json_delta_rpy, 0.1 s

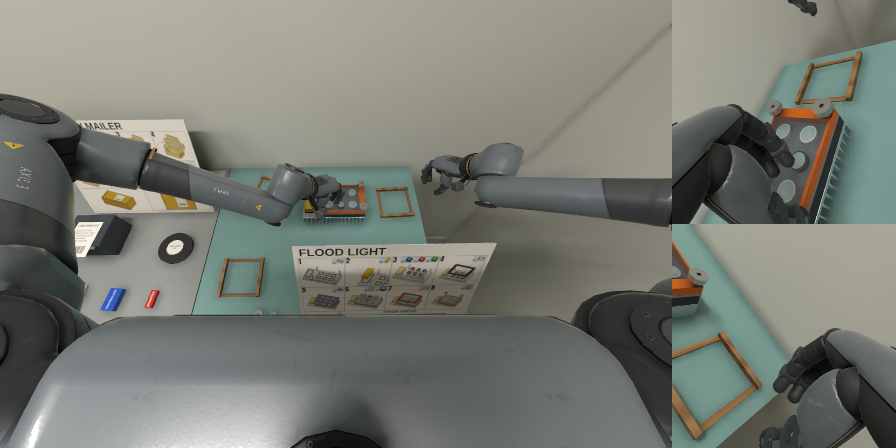R 553 -302 127, 1 -1 -100, 91 41 0, 35, tips 17 21 124, 26 72 124, 6 72 124, -13 40 67. L 490 21 111, 0 0 -100, -75 66 -1, 38, tips 17 -19 124, 26 -74 125, 6 -74 124, -13 -41 65. Base. Head 0 62. Camera 115 1 689, 47 0 -88, 0 -100 0

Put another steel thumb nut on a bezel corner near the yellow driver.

{"left": {"position": {"x": -7.4, "y": 26.0, "z": -3.1}, "rotation": {"roll": 0.2, "pitch": 0.1, "yaw": 0.6}, "grip": 0.39}}
